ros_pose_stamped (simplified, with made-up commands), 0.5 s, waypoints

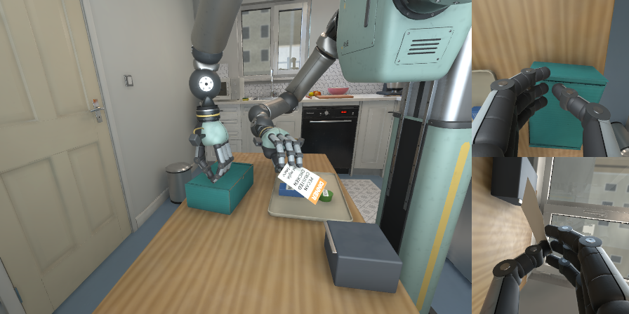R 329 166 167, -22 95 -20, -19 16 97, 0, tips 0 -8 144, 23 1 146, 0 7 147, -23 0 145. L 523 121 125, -2 0 -100, 95 -32 -2, 4, tips 0 11 145, 23 -9 147, 0 -10 146, -23 -10 146. Base. Camera 425 684 359, 6 -95 -32, -100 -5 -4
right_pose: {position: {x: 0.3286, y: 0.1658, z: 0.1666}, orientation: {x: 0.146, y: -0.762, z: -0.630, w: 0.026}}
right_gripper: {position: 0.0000}
right_thumb: {thumb_x: 0.0000, thumb_y: -0.0078, thumb_z: 0.1442}
right_index: {index_x: 0.0230, index_y: 0.0012, index_z: 0.1457}
right_middle: {middle_x: 0.0000, middle_y: 0.0069, middle_z: 0.1469}
right_ring: {ring_x: -0.0230, ring_y: -0.0003, ring_z: 0.1449}
left_pose: {position: {x: 0.5229, y: 0.1214, z: 0.1248}, orientation: {x: -0.813, y: -0.582, z: 0.007, w: 0.006}}
left_gripper: {position: 0.0036}
left_thumb: {thumb_x: 0.0000, thumb_y: 0.0113, thumb_z: 0.1448}
left_index: {index_x: 0.0230, index_y: -0.0095, index_z: 0.1467}
left_middle: {middle_x: 0.0000, middle_y: -0.0100, middle_z: 0.1463}
left_ring: {ring_x: -0.0230, ring_y: -0.0101, ring_z: 0.1462}
base: {forward: 0.0000, left: 0.0000, turn_left: 0.000}

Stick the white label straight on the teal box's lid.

right_pose: {position: {x: 0.3768, y: 0.0597, z: 0.1776}, orientation: {x: 0.185, y: -0.742, z: -0.643, w: -0.044}}
right_thumb: {thumb_x: 0.0000, thumb_y: -0.0026, thumb_z: 0.1421}
right_index: {index_x: 0.0230, index_y: -0.0009, index_z: 0.1447}
right_middle: {middle_x: 0.0000, middle_y: 0.0009, middle_z: 0.1451}
right_ring: {ring_x: -0.0230, ring_y: -0.0016, ring_z: 0.1444}
left_pose: {position: {x: 0.5230, y: 0.1212, z: 0.1247}, orientation: {x: -0.813, y: -0.582, z: 0.007, w: 0.007}}
left_gripper: {position: 0.0034}
left_thumb: {thumb_x: 0.0000, thumb_y: 0.0111, thumb_z: 0.1448}
left_index: {index_x: 0.0230, index_y: -0.0093, index_z: 0.1467}
left_middle: {middle_x: 0.0000, middle_y: -0.0108, middle_z: 0.1465}
left_ring: {ring_x: -0.0230, ring_y: -0.0100, ring_z: 0.1462}
base: {forward: 0.0000, left: -0.0001, turn_left: 0.000}
